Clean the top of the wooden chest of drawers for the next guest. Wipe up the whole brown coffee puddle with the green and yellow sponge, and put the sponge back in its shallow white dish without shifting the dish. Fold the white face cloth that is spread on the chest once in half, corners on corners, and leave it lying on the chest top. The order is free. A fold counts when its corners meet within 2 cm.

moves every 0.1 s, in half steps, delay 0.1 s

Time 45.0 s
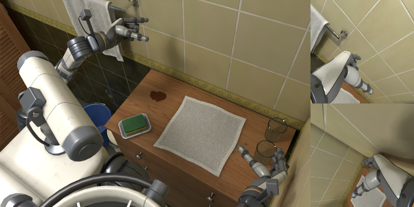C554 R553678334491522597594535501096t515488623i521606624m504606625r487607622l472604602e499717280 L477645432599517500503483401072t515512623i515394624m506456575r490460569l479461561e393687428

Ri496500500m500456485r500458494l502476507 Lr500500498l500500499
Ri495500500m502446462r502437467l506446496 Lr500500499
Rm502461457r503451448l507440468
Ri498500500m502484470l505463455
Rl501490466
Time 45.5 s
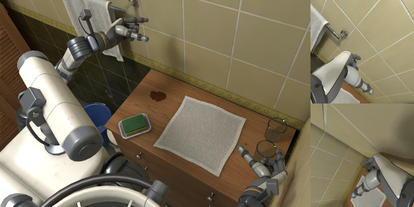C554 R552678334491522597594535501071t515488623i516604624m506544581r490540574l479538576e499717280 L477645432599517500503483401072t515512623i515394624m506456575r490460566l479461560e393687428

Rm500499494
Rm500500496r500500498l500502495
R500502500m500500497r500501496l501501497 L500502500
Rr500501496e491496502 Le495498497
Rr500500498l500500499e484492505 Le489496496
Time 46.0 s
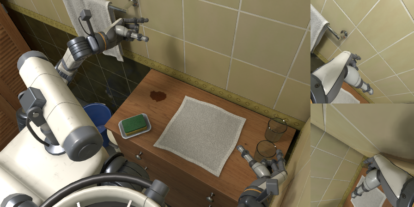C554 R553679334491522597594535501072t515488623i515606624m506544574r490540567l479539560e498717280 L477646432599517500503483402072t515512623i515394624m506456575r490460566l479461560e393687428

Rr500500499e478488507 Le485492494
R500502500e476486508 Le483492491
Re475484510 L499502498e483492491
Re476482508 L499500498e484490490
R500500500e479484506 Le485490491
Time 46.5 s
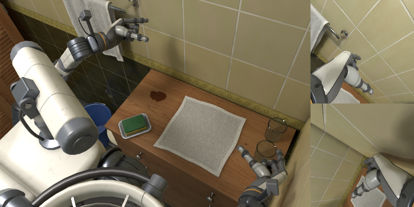C554 R552679334491522597594535501072t515488623i515606624m506544574r490540566l479539560e492713282 L477645432599516500503483402072t515512623i515394624m506456575r490460566l479461560e389684426

Re485488504 Le489492493
L500500500
hold
hold
hold
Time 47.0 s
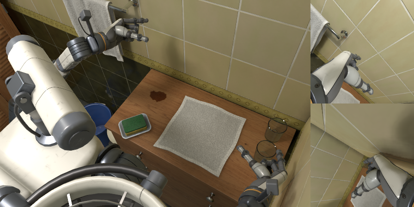C554 R552679334491522597594535501072t515488623i515606624m506544574r490540566l479539560e490711283 L477645432599516500503483402072t515512623i515394624m506456575r490460566l479461560e387683425

hold
Re490488475
Re482476451
R500500500e480470442
R501500502e481466444
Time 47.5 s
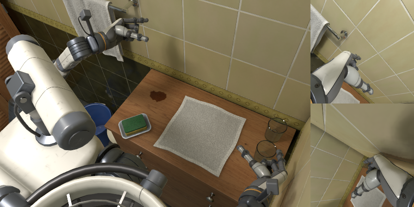C554 R552679334491522597594535501072t515488623i515606624m506544574r490540566l479539560e487707274 L477645432599516500503483402072t515512623i515394624m506456575r490460566l479461560e387683425

Re483464450
Re485460451
R498500501e484458454
Re487454457
Re489452460
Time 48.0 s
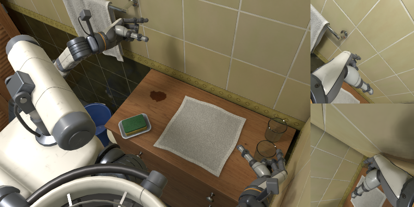C554 R552679334491522597594535501072t515488623i515606624m506544574r490540566l479539560e483696261 L477645432599516500503483402072t515512623i515394624m506456575r490460566l479461560e387683425

R501500502500498500500e490450462
Re494450467
R498496504503500500500t500506502i500494502e492452471 L502502499t500494502i500506502
R494484518514498502500t500512501i500489501e496470482 L501508494501502502500t500488502i500511502
R487470535525496503500t500511501i500488501 L501514492502504506500t500489501i500512501
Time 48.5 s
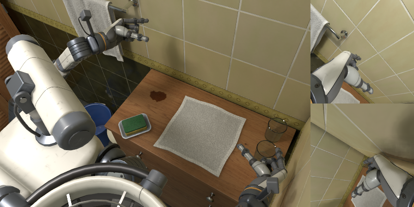C554 R552677336490518598594535503062t515494625i515599626m506544574r490540566l479539560e481684253 L477646431599517500503483401063t515506625i515401626m506456575r490460566l479461560e387684425

R479456552538494506500t500511500i500489500 L500520490503506508500t500489500i500511500
R475444562546492507500t500510500i500488500 L500524487503508508500t500491499i500510499
R474440558550492512500t500511500i500488500 L499530483505508509500t500490500i500511500
R475440550551492516500t500511500i500489500 L502536480506510511500t500489500i500512500
R478444540550490519500t500510500i500488500 L501538479506510511500t500489500i500512500
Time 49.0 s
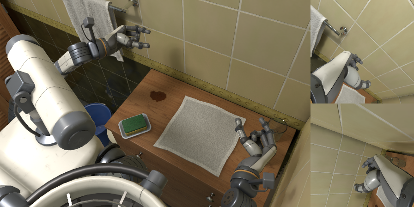C554 R546661350484475596589538525035t515511625i515580626m506544574r490540566l479539560e485691258 L477654427597525494497488401037t515489625i515420626m506456575r490460566l479461560e384686424

R480446533549490520500t500510500i500488500 L501538479506510511500t500490500i500512500
R483450526547490521500t500509500i500489500 L501538479507510512500t500491500i500511500
R486454518548490526500t500509500i500494500 L501540479507510512500t500491500i500505500
R491458512547492527500t500502499i500495499 L501538479507510512500t500500499i500503499
R495464507547490527500t501512497i502486496m500500498r500500498l500500498 L503540478507512512500t501492498i501511497m500500498r500500498l500500499
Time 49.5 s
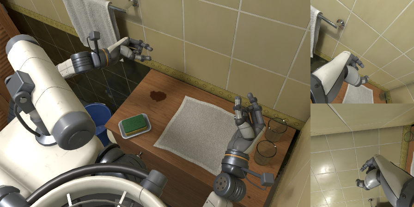C554 R542644356488429569575539553015t515524624i516564625m506544574r490540566l479539560e488700267 L478666420592537486488494401017t515477624i516434625m506456574r490460566l479461560e380689422

R500468500545490528500t500503499i500496499m500500499r500500499l501500500 L503540478507512512500t500496500i500502500m500500499r499500500l501500500e485502497
R505474496543490530500t501510498i501492498m500500498r500500498l500500498 L501540479506510511500t499497501i499499501m500500501r500500501
R508480494543490532500t499498501i498508502m500500501r500500501l500500501 L500538477506510511500t499501501i499498501m500500501r500500501
R511486491544490534500t500502500i499500500m500500501r500500501l501500500 L501538479507510512500t501491498i501509498m500500498r500500498l500500498
R515492490543488535500t499496502i499507502m500500502l500500501 L501540479507510512500t500499500i500499500m500501500r500500499l499500500
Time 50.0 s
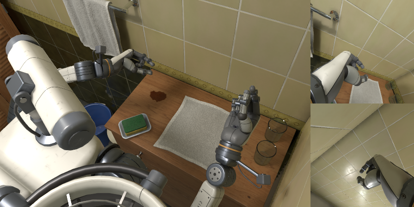C554 R544638354506407536560533573007t516531623i516561624m506544574r490540566l479539559e487709278 L478676415586547481480498402009t515471624i516438625m506456574r490460566l479461559e377690420

R519498488540488535500 L501540479506510511500m500500501r500500501
R522504486541490536500 L503540478506510511500i499494501r500500501l500500501
R525512486538492536500 L503538478507510512500
R527518486537490537500 L501538479507510512500
R529524485538490539500 L501540479507512512500e497500500
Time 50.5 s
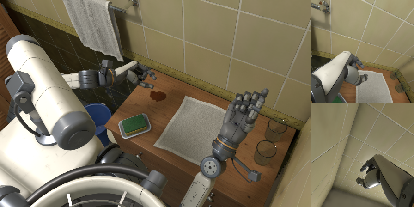C554 R551640349537407503543520588011t515528625i516564626m506544575r490540566l478539559e483716288 L478687409579557477471502404011t515472625i515435625m506456575r490460566l478461560e376693418

R529532485538490539500 L503540478507512512500e499500498
R530538487536492540500 L501538479506510511500e502506496
R530544489535492541500 L503538478504510512500e505508496
R528548491535492541500 L503540478505510513500e508508497
R527556492534492544500 L501540479507510512500e506508495
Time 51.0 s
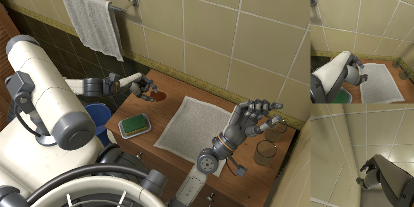C554 R561651345569431478531502595011t515528625i516564626m506544575r490540566l478539559e478720296 L479698403569567473461503408011t515472625i515435625m506456575r490460566l478461560e377694417

R523566494533494545500 L500540477507510512500e506510495
R520568497533494545500 L502538476506510511500e508508494
R519570498533494545500 L503538478506510511500e509508495
R513576500531494547500e493500495 L503540478507510512500
R507582505529496546500e506494475 L503540478507510512500
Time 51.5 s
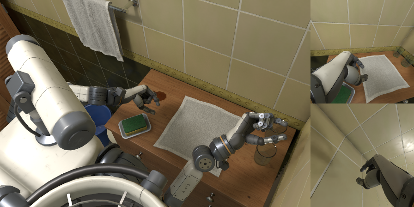C554 R567675344593480468529483594011t515528625i516564626m506544575r490540566l478539559e473721299 L479711396557577472451504413011t515472625i515435625m506456575r490460566l478461560e379697416

R502584506528498549500e509492470 L503540478507510512500
R498584504527498550500e504494479 L501540479506510511500
R488588507525498552500e502494480 L503540478506512511500
R479588509522498551500e496498488 L503540478507510512500
R475588510522498551500e491500495 L503538478507510512500
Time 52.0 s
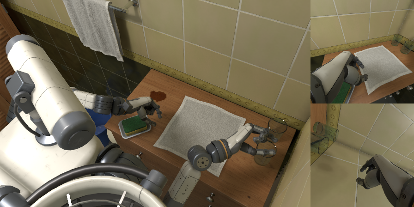C554 R564698345591527470536478590011t515528625i516564626m506544575r490540566l478539559e474720294 L479721390547584472443504418011t515472625i515435625m506456575r490460566l478461560e382699414

R467588510521500552500e497496487 L503538478506510511500
R457586510518500552500e497496487 L503540478506510511500
R449584509515500555500e494498492 L503542478507510512500
R442578507513502556500e499494486 L502538480507510512500
R438574505512502554500e497494487 L502532480505508509500
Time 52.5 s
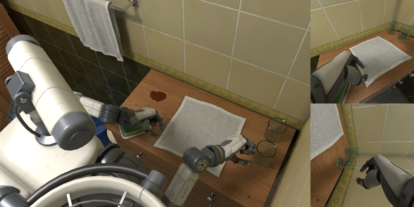C554 R550723348565572478547484587011t515528625i516565626m506544575r490540566l478539559e472719290 L480732384534590473435502424011t515472625i515435625m506456575r490460566l478461560e387702412

R434566503507502551500 L502528483505506506500
R433560502505502549500 L502524486505506506500
R450542501506500536500e497498492 L501516492502506506500
R467528500503500523500e503496488 L499510493501504504500
R484514500501500512500 L499506496
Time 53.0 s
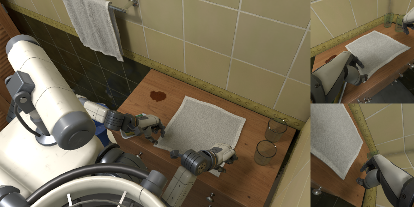C554 R534737349534592482551498586011t515528625i516565626m506544575r490540566l478539559e470718288 L480738381528593474431501427011t515472625i515435625m506456575r490460566l478461560e390704411

hold
hold
R500502503 L500502500
R494514505 L495514504
R487528510e491496492 L493528508
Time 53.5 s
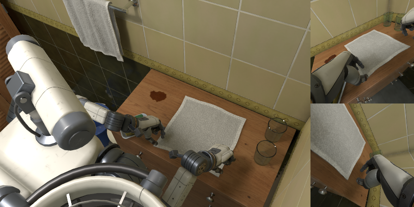C554 R533739350533593482551499586011t515528625i516565626m506544575r490540566l478539559e469718288 L480739381528593475431501427011t515472625i515435625m506456575r490460566l478461560e389704411

R486534511e499492483 L491532507
R489534509e496494488 L494528505
R492528503e490498497 L497524502
R497524502e490500500 L498522501
R498522501e494500499 L498520501
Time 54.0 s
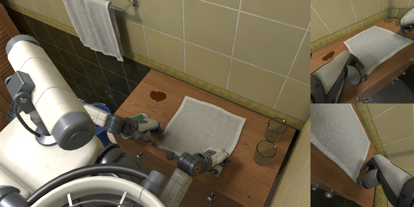C554 R531747352533593482551499586011t515528625i516565626m506544575r490540566l478539559e467718286 L478747382528593475431501427011t515472625i515435625m506456575r490460566l478461560e386705409

R500518500e494498499 L500518500
R499510498e497498500
R499506498498500501500 L497512500
R502506499i499501500
Rt501500500 Lt499500500
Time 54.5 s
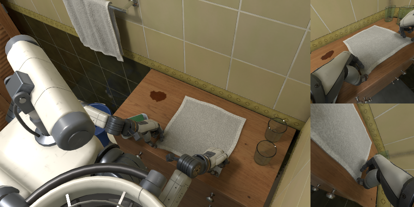C554 R530749352533593482551499586011t514528625i515565626m506544575r490540566l478539559e467717286 L478748383529592475431501427011t516472624i516435625m506456575r490460566l478461560e385705409

Rt501507500i500494500 Lt500494500i500503501
Rt501506500
R502506499t501506500i501493500 L498510501t499495500i500505500
Rt501506500i501492500 Lt499495500i500507500
Rt501506500i501492500 Lt499495500i501507500
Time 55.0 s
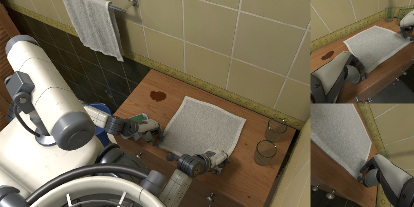C554 R530749352533593482551499586001t514535625i515560627m506544575r490540566l478539559e467717286 L479748383529592475431502427003t516465625i516439627m506456575r490460566l478461560e385705409

Rt501506500i501490499 L496510498t499495500i500502499
Rt501507499i501495498 Lt499494500
Rt501507500 Lt499494499
Rt501508499 Lt499493500
Lt499493500
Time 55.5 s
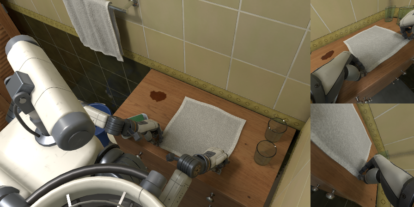C554 R530749352533593482551499586000t514541626i516557626m506544575r490540566l478539559e467717286 L478748383529592475431502427000t516459625i516440626m506456575r490460566l478461560e385705409

Rt501506497i501493498
Rt502512495i502487496m500500497r500500498l501500498 Lt499495498i501506499
Rt503518493i504481493r500500497 L498508501t500488496i502513497m500500497r500500498l501500498
Rt503518493i503480492m500500497r500500497l501500497 Lt500482493i503519494r500500497
Rm500500497r500500497 L500508500t500479492i503520493m500500497r500500497l501500497
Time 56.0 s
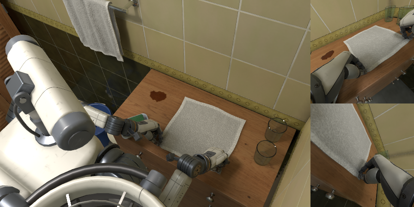C554 R531749352533593482551498586000t513547623i518553625m506544572r490540563l479539557e467717286 L478748383529592475431501427000t517457626i516442626m506456572r490460564l479461558e385705409

Rm500500497r500500497l500500498 Lm500500497r500500497
Rm500500497r500500497l500500498 Lt500478492m500500497r500500497l501500497
Rm500500497r500500497l500501498 Lm500500497r500500497
Rm500500497r500500497l500501498 Li503520492m500500497r500500497l500500498
Rm500500497r500501498l500501498 Lm500500497r500499497l500500498
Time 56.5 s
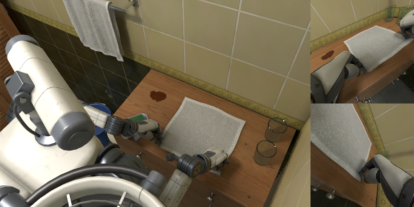C554 R530749352533593482551499586000t511546623i517553625m506544567r491540559l479540554e467717286 L478748383529592475431501427000t517456626i517442626m506456568r490460560l479461554e385705409

Rm500500497r500501498l500501498 Lm500500497l500500498
R502508496l500501498 Lm500500497r500499498l500499498
Rm500501498r499501499 Lm500500497
Rl500501499 L500508500m500499498r499499499l500499499
R500506497r499502499 Ll500499499
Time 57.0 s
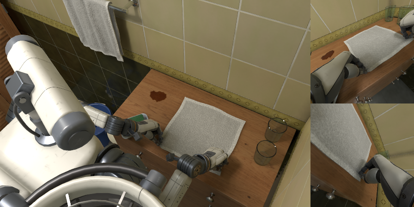C554 R530749352533593482551499586000t511546623i517553625m506545563r490541557l478542551e467717286 L478748383529592475431501427000t518456626i518442626m506456563r490459557l479460552e385705409

Lr500499499
Lr500499499l500499499
Lr500498499
hold
hold
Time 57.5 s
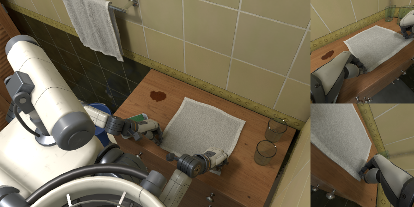C554 R530749352533593482551499586000t511546623i517553625m506545563r490543556l478542551e467717286 L478748383529592475431501427000t518456626i518442626m506455563r490457556l478458551e385705409

R500494497t506511495i502487494m500500501r500500501l500499501
R499486496t505500499i500497498m500499505r500499502l501498502
R499480496t505486501i499509500m500497506r500498505l501499504
R499480496t504482502i498513501m500499505r500498508l501499505
R500486497
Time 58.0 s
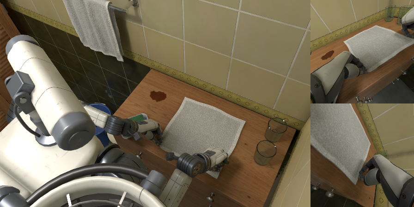C554 R530745351532593481551499586002t515534624i516560625m506543569r490540561l479540555e467717286 L478748383529592475431501427000t518456626i518442626m506455563r490457556l478458551e385705409

Rt500493500i499507500m500500502r500500504
Rm500500502r500500502l500500502
Rm500500502
Rm500500502 L499508498501500502500
Rm500500502l500499501
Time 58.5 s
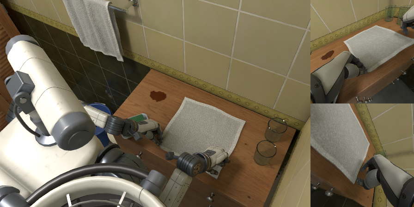C554 R530745351532593481551499586012t515528624i515566625m506543572r490540566l478540558e468717285 L478748383529593475431502427000t518456626i518442626m506455563r490457556l478458551e385705409

Rm500500502
R498502501
R493508498l501500501
R491514495
R493516495
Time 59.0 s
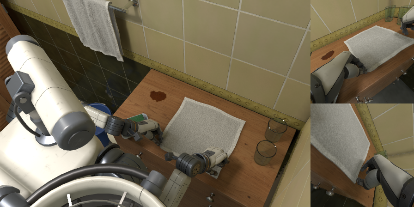C554 R529746350532593481551499586012t515528624i515567625m507543574r490540566l479539560e466717285 L478748383529593475431502427000t518456626i518442626m506455563r490457556l478458551e385705409

R497518500e499494488
R500520500e501496489
R502518499e498498494
Re496500498
R500510500500502500500t501505499i501496499m500500499r500500499l500500499
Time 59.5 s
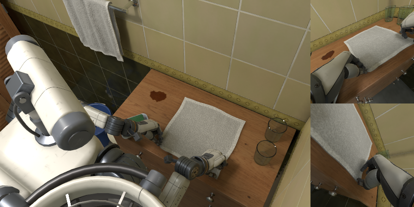C554 R529749350533593482551499586012t514528624i515567625m507543574r490540566l479539560e466716283 L478748383529593475431502427000t518456626i518442626m506455563r490457556l478458551e385705409

Rt501508498i501492498m500500497r500500497l500500497
R499508498498500501500t502508498
Ri501494499m500500497r500500497l501500497
Ri501497500m500500497r500500497
Rt501500501i500499500m500500497l501501498
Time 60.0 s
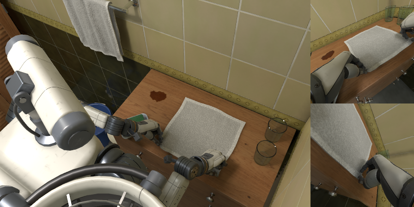C554 R529749350533592482551499586002t515535622i516561624m507543569r490540562l479539556e465716283 L478748383529593475431502427000t518456626i518442626m506455563r490457556l478458551e385705409

Rt501500501i500498500m500500497r500500497l500500498
Rt501506499i501492498m500500497r500501498l500501498
R500508497t502511497i502488496r500501498l500501498
Ri502488496m500501498r500501498l500501498
Rt502509497m500501498r500501498
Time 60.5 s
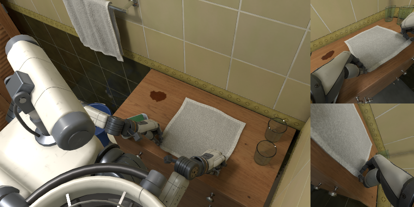C554 R529749350533592482551499586000t515539622i516557623m507543565r490541559l479541553e465716283 L478748383529593475431502427000t518456626i518442626m506455563r490457556l478458551e385705409

Rr500501498l500501498
Rt502509497i502490497m500501498
Rr499501499
Rt502510497r499501499
Ri501489496r500501499
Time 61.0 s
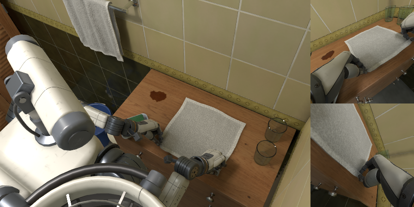C554 R529749350533592482551498586000t515539622i517556623m507545563r490542556l478542551e465716283 L478748383529593475431502427000t518456626i518442626m506455563r490457556l478458551e385705409

Rt501511496
Ri502489496
hold
hold
R499506498
